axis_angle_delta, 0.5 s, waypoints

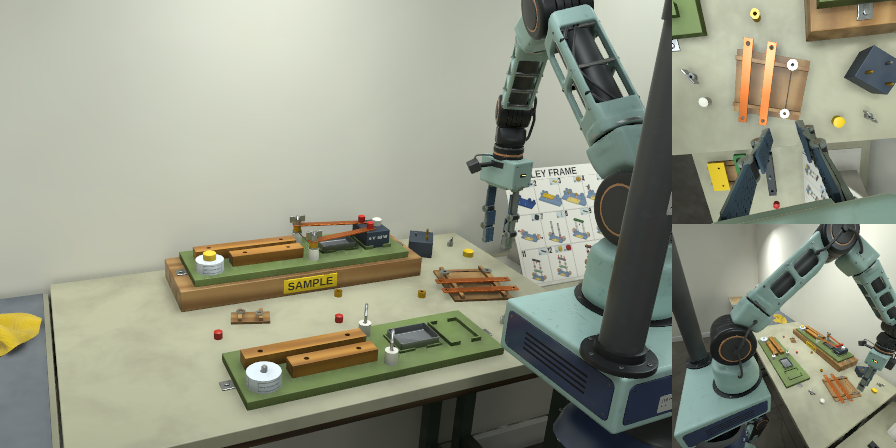R 527 -161 100, -1 0 -100, 99 16 -1, 43. Base. Camera -573 757 627, 85 -40 -35, -41 -91 4

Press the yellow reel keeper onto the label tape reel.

position: 11.4 -2.3 -2.8; rotation: 0.05 -0.12 0.99 4.8
base: 0.0 0.0 0.0
